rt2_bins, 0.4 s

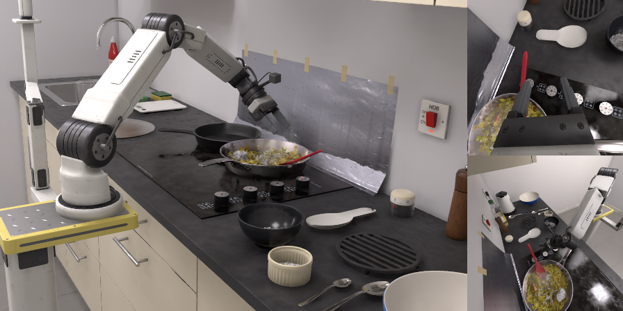R 671 118 188, 33 -68 -65, -92 -39 -5, 48. Camera -211 -1096 581, 50 81 -30, 86 -51 3

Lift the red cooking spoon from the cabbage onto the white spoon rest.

0 169 116 112 113 97 88 86
